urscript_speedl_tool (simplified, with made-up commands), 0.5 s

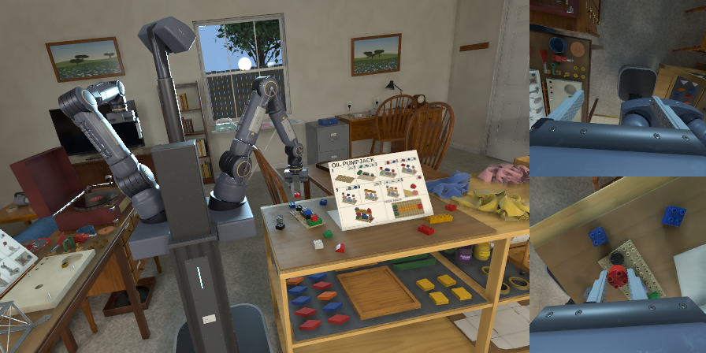R 103 553 1288, 0 100 0, 98 0 -18, 31. L -683 199 1340, 0 100 0, 98 0 20, 110. Base. Camera 661, -4 33 94, 99 11 0

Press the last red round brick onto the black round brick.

right: speedl(in_tool([-0.002, 0.001, 0.000, 0.00, 0.00, 0.00]), a=5)
right: rq_move(255)
left: speedl(in_tool([-0.004, 0.000, -0.001, 0.00, 0.00, 0.00]), a=5)
left: rq_move(0)
set_base([0.016, -0.001, 0.009])
